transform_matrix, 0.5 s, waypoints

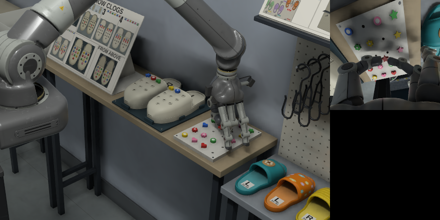R 645 -139 36, 1 0 -100, -19 -98 0, 12, tips 0 -19 158, 30 101 173, 0 16 160, -30 101 173. Camera -350 -1234 941, 50 71 -50, 83 -56 4
matrix: 0.981 -0.193 0.006 0.645 -0.193 -0.981 0.001 -0.139 0.006 -0.002 -1.000 0.036; gripper: 0.012; thumb: 0.000 -0.019 0.158; index: 0.030 0.101 0.173; middle: 0.000 0.016 0.160; ring: -0.030 0.101 0.173

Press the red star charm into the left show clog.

matrix: 0.854 -0.521 0.004 0.633 -0.521 -0.854 -0.005 -0.032 0.006 0.002 -1.000 0.078; gripper: 0.000; thumb: 0.000 -0.017 0.156; index: 0.030 0.100 0.174; middle: 0.000 0.012 0.157
